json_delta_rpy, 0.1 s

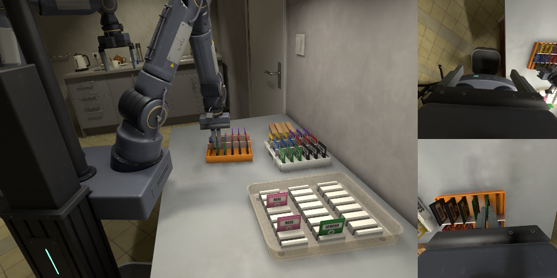R 275 -374 70, 0 0 -100, -5 100 0, 5. L 377 -1 381, 0 0 -100, 0 -100 0, 110. Base. Camera -605 -508 500, 89 17 -41, 13 -99 -11

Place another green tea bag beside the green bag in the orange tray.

{"right": {"grip": 0.16}}
